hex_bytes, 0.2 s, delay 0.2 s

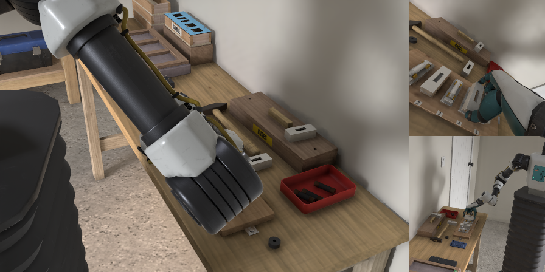R 46 632 824, 1 100 9, 90 -5 44, 47, tips 15 5 124, 15 90 126, 6 45 63, -10 43 56, -22 42 51. Base. Camera 1504, 1 55 83, 100 -1 0

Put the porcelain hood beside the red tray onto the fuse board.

7EB7FD81E80681D817A88800800800800800800800800800800800800800800800800800800
